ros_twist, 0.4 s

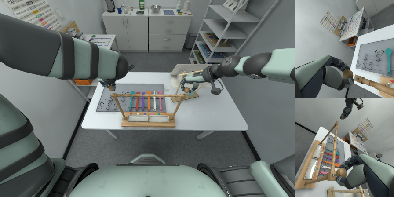R 454 -202 417, 0 0 -100, 58 81 -1, 21, tips 12 22 104, 20 55 106, 5 57 106, -8 36 47. L 463 187 424, 0 0 -100, -57 -82 0, 21, tips 12 -22 104, 20 -55 105, 5 -57 105, -8 -36 47. Base. Head 0 55. Camera 126 -2 807, 57 0 -82, 0 -100 0

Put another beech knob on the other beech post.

right_twist: {linear: {x: -0.001, y: 0.001, z: 0.000}, angular: {x: 0.00, y: 0.00, z: 0.00}}
right_gripper: {position: 0.006}
right_thumb: {thumb_x: 0.000, thumb_y: 0.000, thumb_z: 0.000}
right_index: {index_x: 0.000, index_y: 0.000, index_z: 0.000}
right_middle: {middle_x: 0.000, middle_y: 0.000, middle_z: 0.000}
right_ring: {ring_x: 0.000, ring_y: 0.000, ring_z: 0.000}
left_twist: {linear: {x: -0.001, y: 0.001, z: -0.002}, angular: {x: 0.00, y: 0.00, z: 0.00}}
left_gripper: {position: 0.006}
left_thumb: {thumb_x: 0.000, thumb_y: 0.000, thumb_z: 0.000}
left_index: {index_x: 0.000, index_y: 0.000, index_z: 0.000}
left_middle: {middle_x: 0.000, middle_y: 0.000, middle_z: 0.000}
left_ring: {ring_x: 0.000, ring_y: 0.000, ring_z: 0.000}
cmd_vel: {linear: {x: 0.000, y: 0.000}, angular: {z: 0.000}}
head: {pan: 0.00, tilt: 0.00}
